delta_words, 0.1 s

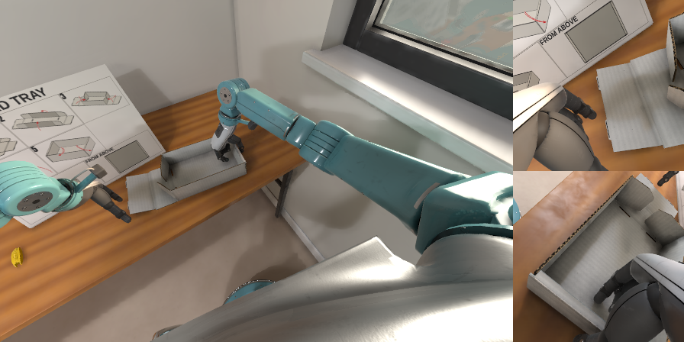R -82 500 420, 31 94 13, -86 34 -38, 29, tips 15 16 124, 16 76 125, 6 43 74. L -370 472 206, 35 93 -11, 67 -33 -66, 67, tips 15 9 124, 15 -103 125, 6 -43 75. Base. Camera 527, 0 82 57, 100 0 0

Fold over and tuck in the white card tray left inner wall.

R left 1 down 3 near 1 tipaway 1 tipright 1 open 5t500497500i499505500m500500500 L left 2 down 6 near 1 tipaway 1 cw 2 tipright 2 close 1i501499499m500500500 B500500500
